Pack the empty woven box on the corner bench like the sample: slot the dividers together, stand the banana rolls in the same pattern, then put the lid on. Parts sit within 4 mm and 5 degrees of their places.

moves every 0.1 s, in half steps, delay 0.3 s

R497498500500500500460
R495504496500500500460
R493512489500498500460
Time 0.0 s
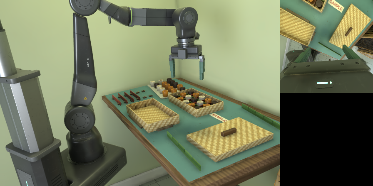C520 R539574481500600500584500446110e450492474

R489524478500492500500
R483538465500486500500
R477550455500476500460
R476554454500468500460
R477554452500466500463
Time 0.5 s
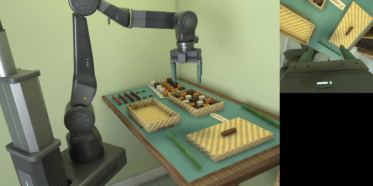C520 R537580476500600500587500451070e450492473

R476554451498464499500
R476554451498464499500
R477554452500464500500
R477558455500464500500
R479562459500464500500
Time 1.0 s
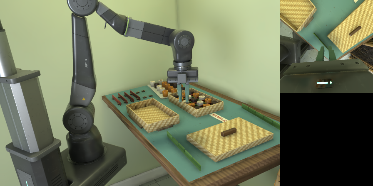C520 R532595462500600500598500482014e451492470

R483564465498464499500
R485568472498464499500
R488570480500466500500
R492572485500472500500
R494562492498480499500
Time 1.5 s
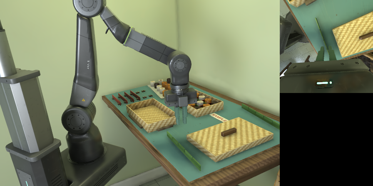C520 R527614452500600500599500517014e459494468

R495544496498490499500
R498526499
R500514500500500500500
hold
R497500500
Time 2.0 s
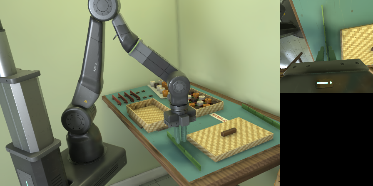C520 R526628449500600500595500533014e470498467

hold
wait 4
R497498503
hold
hold
R497500500
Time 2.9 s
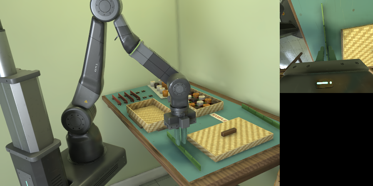C520 R526629449500600500595500533014e470498467

R497508500
R497516500
R497520500
R496520502
R499518502
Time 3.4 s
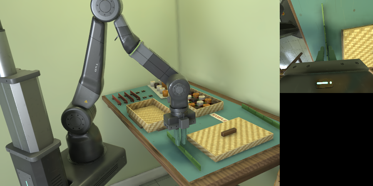C520 R526631449500600500595500533014e472499467

R499512502
R499506502
R499502502
hold
R499500502500500500486
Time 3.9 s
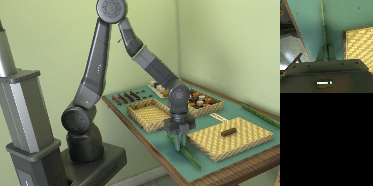C520 R525635449500600500595500533014e476501467

hold
hold
hold
hold
hold
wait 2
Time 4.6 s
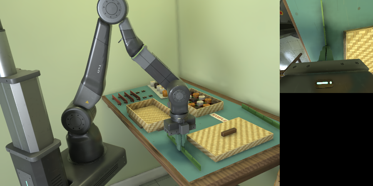C520 R525636449500600500595500533002e476501467

R497488500
R497474500
R498452499
R499432502
R496414507
R492404519
R483412543500498500500
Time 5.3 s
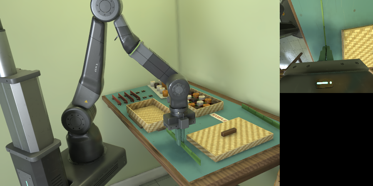C520 R525626449500600500595500533002e467497467

R473430564500496500500
R466450581500496500500
R463468591
R462482599502496501500
R461492600
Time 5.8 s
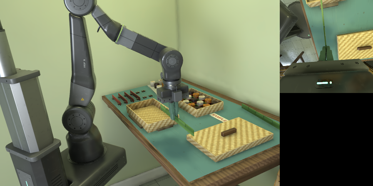C520 R520604463500600499594500534002e445491470

R461498600502496501500
R461500600
R461502600501496498500
R461502600
R461500600502496501500
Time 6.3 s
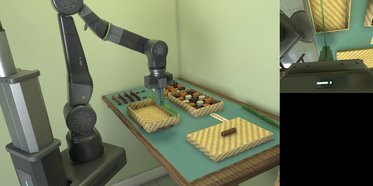C520 R509602490500600499593500537002e435490471

R462502599
R466502591502498501500
R470502579
R477502559
R484500541
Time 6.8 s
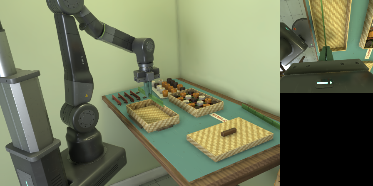C520 R497602516500600499592500540002e434490474

R491500524
R495500512
hold
hold
hold
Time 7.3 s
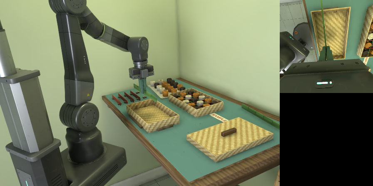C520 R493602526500600500592500540002e435490477

hold
hold
R500502497
hold
hold
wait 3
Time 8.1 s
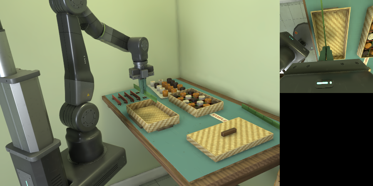C520 R493602526500600500592500540002e436490478

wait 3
R500510503
R498526506503500500500
R498544506504500501500
R499556502504500501500
R500560500504500501500
R499556502504500501500
R499544502
R500532500
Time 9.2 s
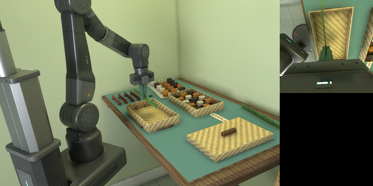C520 R493613527499600502592500540002e441492485

R498524499
R498518499
R501510496
R501506493
R499506494
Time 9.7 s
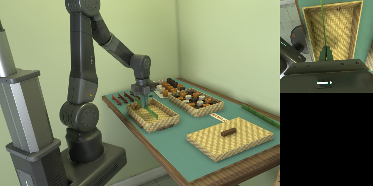C520 R493624527499600504592500540002e446494491

R500508497
R500510500
R500510500498500499500
R499514502496500499500
R497518500494500498500
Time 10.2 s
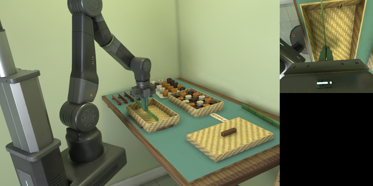C520 R493626527499600504592500540002e448494492

R497522500
R498522499498500499500
R500522500
R500520500
R498514499
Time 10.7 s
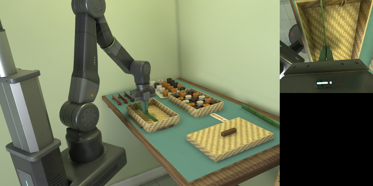C520 R493630527500600501591500540002e450496496

R498506499
hold
hold
R500504500500500500512
hold
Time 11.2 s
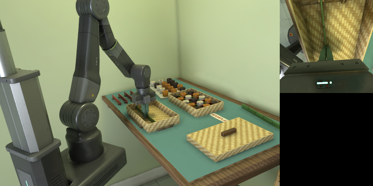C520 R493635527500600500591500540002e452497500

hold
hold
R498500499
hold
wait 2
R498486499
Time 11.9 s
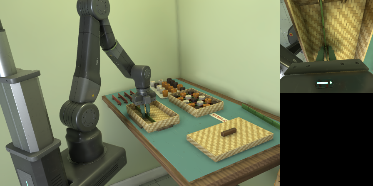C520 R493635527500600500591500540014e453498500

R498470499
R500448500
R500432500
R498436499
R498450499
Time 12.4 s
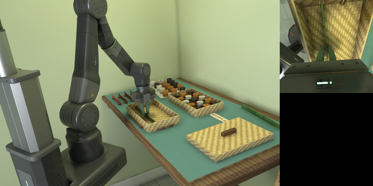C520 R493631527500600500591500540014e451496498

R500470500
R500486500
hold
hold
hold
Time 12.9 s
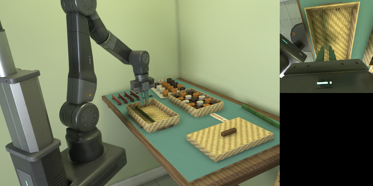C520 R493617527500600500591500540014e442492487

B501498495
B505493482
B510486465
B513480451
B515476442
B516475439
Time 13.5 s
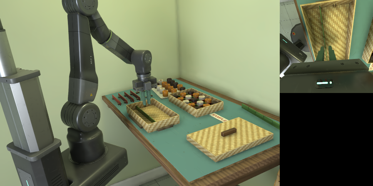C520 R501617523501600500594500535014e448492486

B515477443
R498498499 B511481454
B507488470
B503495488
hold
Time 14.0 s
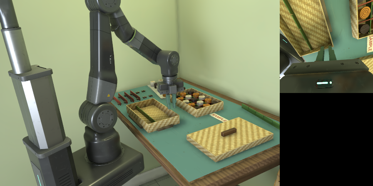C520 R529617503500600500599500515014e469492478

hold
hold
hold
R504490498
R513482500
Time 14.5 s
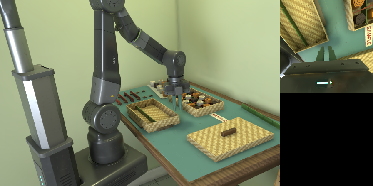C520 R531617501500600500599500512014e470492477

R534478500
R558480499
R582484498500498500500
R597488500500496500500
R602492499500496500500
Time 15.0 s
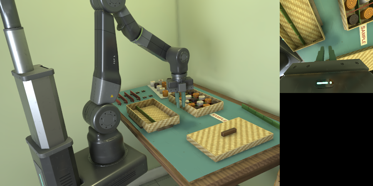C520 R538613501500600500599500513014e473493477

R602496499500496500500
R602498499500496500500
R604500500
R602500499500496497500
R602500499500496497500
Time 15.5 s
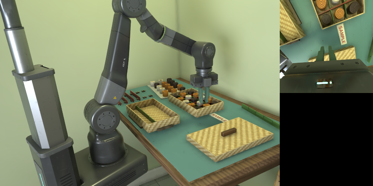C520 R567611501499600500599501516014e493500483

R602498499500496500500
R601500498500496500500
R601506498500496497500
R599512499500496497500
R597524500501496498500
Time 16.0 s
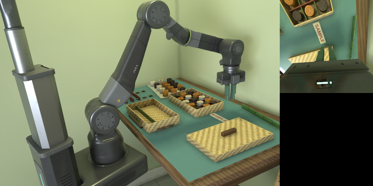C520 R596611502499600500598501520014e514513487

R589538499
R568552499501498498500
R546558501
R523548501
R507536501498500499500
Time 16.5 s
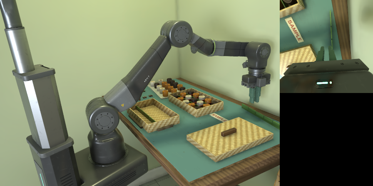C520 R622620502499600501597501523014e534534490

R500520500
R499510502
hold
R497498500
hold
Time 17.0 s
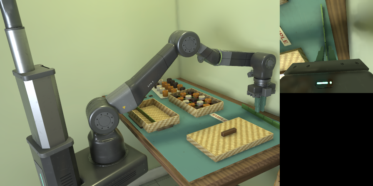C520 R625630502500600500597500523014e538540491

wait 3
R497496500
R494496501
R494496501
hold
hold
R497506500
R496514499
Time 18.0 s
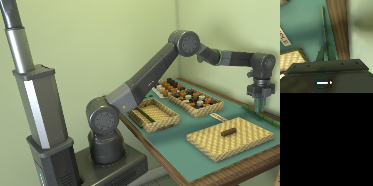C520 R625629502500600500597500523014e538540491

R496520499
R496520499
R496516499
R497510500
R497504500
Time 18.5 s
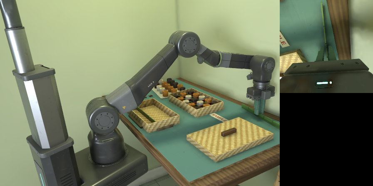C520 R625634502500600500597500523014e539541491

R497502500
hold
R497498500501498498486
hold
R497498500500500500500
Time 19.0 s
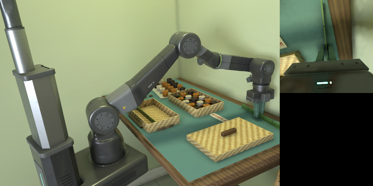C520 R625636502500600500597500523014e539542491

hold
hold
hold
R497488500
R497472500
R498448499
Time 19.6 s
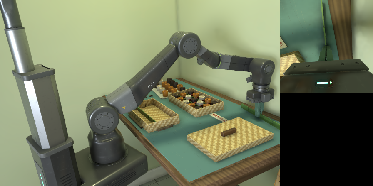C520 R625635502500600500597500524002e539542491

R497426500
R490410502
R476402506
R453410513500498500500
R427428520500496500500
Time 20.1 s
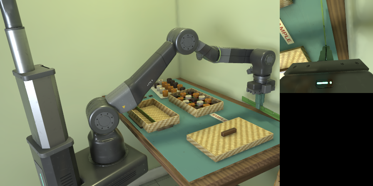C520 R624620502500600500597500524002e535535490

R409450525499496502500
R400468526499496502500
R396484528500494500500
R393490528500494500500
R393494528
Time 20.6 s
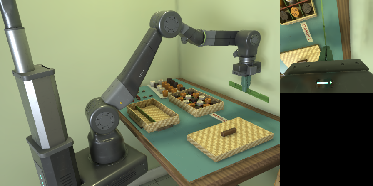C520 R604603507500600500596500527002e517516490

R395498530502496501500
R395500530502494501500
R395498530499494502500
R395498527499494502500
R395498527
